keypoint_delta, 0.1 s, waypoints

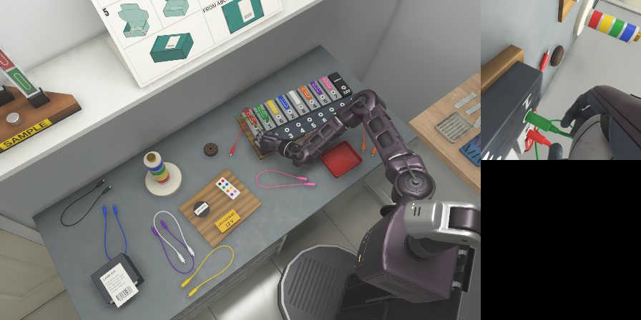R 69 1174 660, -19 37 91, -98 0 -20, 12, tips 14 22 90, 14 57 91, 5 36 62, -8 33 55, -18 33 49. Base. Camera 1261, -2 91 42, 100 2 0

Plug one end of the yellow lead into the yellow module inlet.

R500501500504500501496500499t500500500i500500500m500500500r500500500l500500500 B500500500
